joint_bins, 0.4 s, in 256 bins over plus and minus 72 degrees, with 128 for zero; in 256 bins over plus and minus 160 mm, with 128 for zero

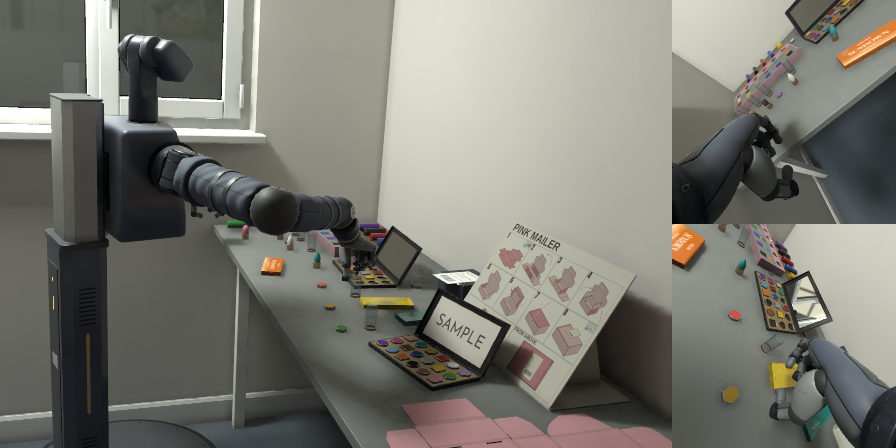R joints 72 87 -85 121 73 -41 6, 465 -343 77, 8 -6 -99, 85 52 4, 20, tips 17 22 107, 17 71 108, 6 43 74, -10 40 66, -22 39 59. L joints -8 33 24 139 51 -95 -5, 383 322 80, 4 2 -100, -94 34 -3, 22, tips 16 -21 106, 17 -72 108, 6 -43 74, -9 -40 66, -21 -39 59. Torso joints 598. Base. Camera -599 -1757 659, 56 79 -24, 82 -56 6

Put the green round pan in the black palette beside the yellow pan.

130 156 115 136 129 141 133 52 128 128 128 128 128 128 128 128 128 128 128 128 128 128 128 128 128 128 128 128 128 128 58 128 128 128 128 128 128 128 128 128 128 128 128 128 128 128 128 128 128 128
